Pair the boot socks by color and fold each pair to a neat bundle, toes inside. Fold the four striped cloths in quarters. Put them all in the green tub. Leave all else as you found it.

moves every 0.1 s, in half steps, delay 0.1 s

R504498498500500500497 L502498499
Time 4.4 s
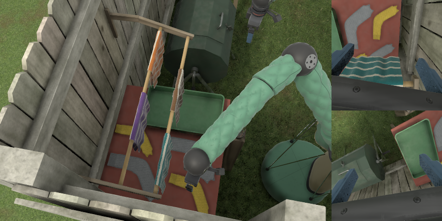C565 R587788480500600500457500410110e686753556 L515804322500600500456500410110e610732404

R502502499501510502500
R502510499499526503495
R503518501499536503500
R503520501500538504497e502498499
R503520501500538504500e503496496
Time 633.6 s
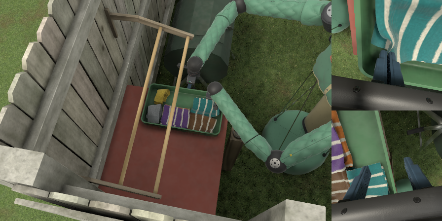C565 R514918490487599503521500598060e597861591 L555940466512599512405507530002e623892357

L505512491495506503500
L504514494495504503500
L505512496494502501500
L506514499492502502500
L506514499493502503500
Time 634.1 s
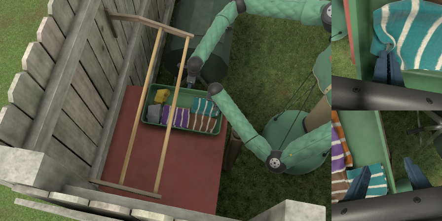C565 R514918491487599503521500598060e597861591 L555944465511599507406508533002e622892357

L506514499493502503500
L506512499494502501500
L508512503494502501500
L507512506494500501500
L504508505496500502500
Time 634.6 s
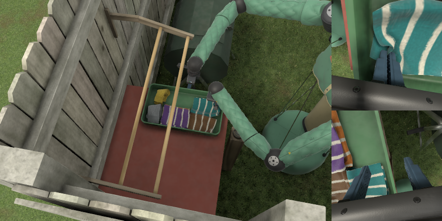C565 R514918490487599503521500598060e597861591 L556948465509600500406509534002e622892359

hold
L504498498
hold
hold
hold
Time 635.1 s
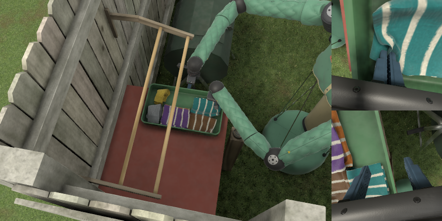C565 R514918490487599503521500598060e597861591 L557950466509600499406509534002e621892360

hold
L503498501
hold
hold
hold
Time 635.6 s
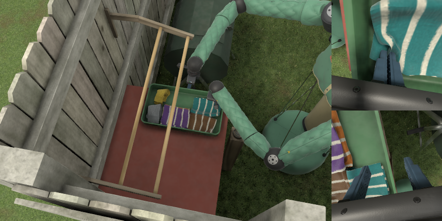C565 R514918491487599503521500598060e597861591 L557950466509600499406509534002e621892361

L504498498500500500512
L504498498500500500526
L505498497
L505496497500500500528
L505494497
L504490498
L504482498e491488504
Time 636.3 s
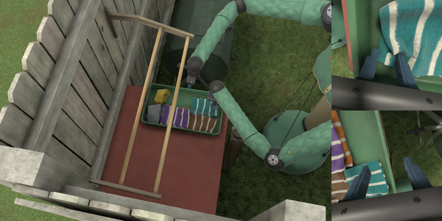C565 R514918491487599503521500598060e597861591 L557949466509600498406509534030e621892360

L504472498501498502500
L505460497499496503500
L505454496499496503500
L505452496
L506454493501496502511
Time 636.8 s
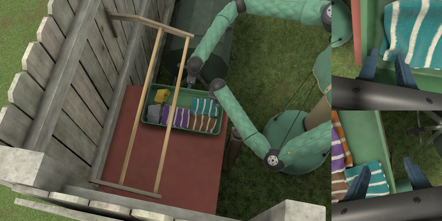C565 R514918490487599503521500598060e597861591 L558942466507600498406508532030e620889358

L506460490502494504500
L507464486502492504520
L507468477501490506500
L507468472501490506510
L507470463501490506500
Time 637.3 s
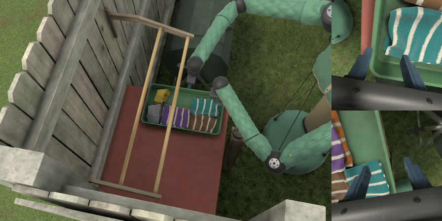C565 R514918490487599503521500598060e597861591 L559933463504600499404504527050e620887354

L507472463501492506500
L508484474
L504492489501498502500
hold
hold
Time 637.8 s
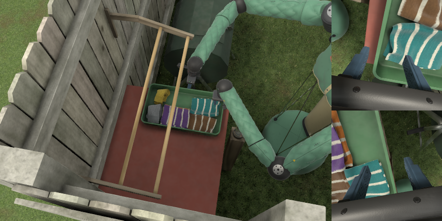C565 R514918490487599503521500598060e597861591 L560928456500600500402500521060e623886347

R511482495501500506505 L493472481497500504503
R522466490502500510510 L483446459497500508506
R529456486504500514500 L478430448496500511500
R530458484504500514505e496488500 L481438449496500511504
R530460484503500512500 L479444450496500511500
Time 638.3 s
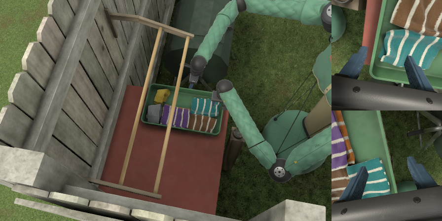C565 R517913489481598504521500598070e597860593 L557920450495600498402496521066e622881342

R531464486503500512504 L479450450496500511505
R530466484503500512500 L481456451496500511500
R532464483502500514504 L481460449494500511505
R535462481502500514500 L482462449494500511500
R537464480504500514503 L486466451496500511505
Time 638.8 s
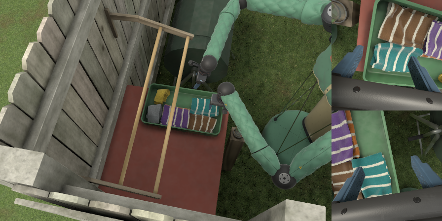C565 R525904485469595506521500598083e598857595 L551908437486599494403487521080e623873333

R537466480504500514500 L486468451496500511500
R538468478504500514504 L485472450494500511505
R541470479504500514500 L486476451494500511500
R541472479504500514500 L487480453496500511500
R527482487 L493488470
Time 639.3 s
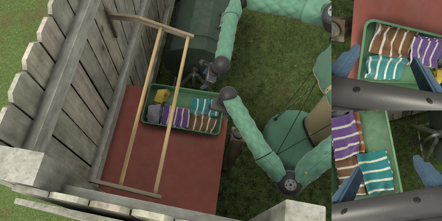C565 R534896481458590509521500598090e597856595 L547900425476597490405479522090e626867324

L499494487499500503500
R502496499500500500500
R502498499
hold
hold
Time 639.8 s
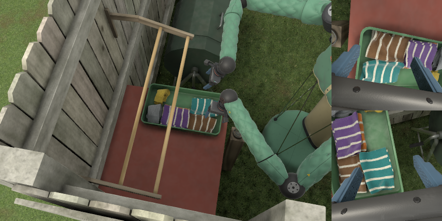C565 R537894479454588510521500598090e597855595 L546899421473596489405476522090e628866322

hold
hold
hold
hold
hold
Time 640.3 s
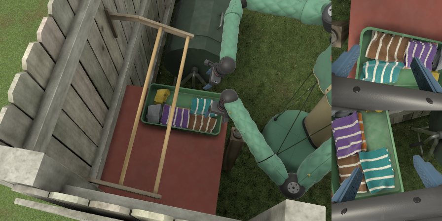C565 R538894479454588510521500598090e597856594 L546899421473596489405476522090e628866322

hold
hold
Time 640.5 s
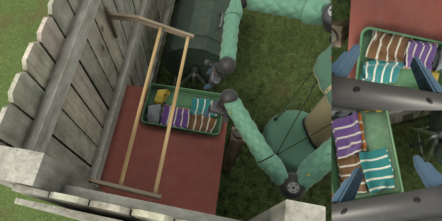C565 R537894479454588510521500598090e597856595 L546899421473596489405476522090e628866322

L504496498
done
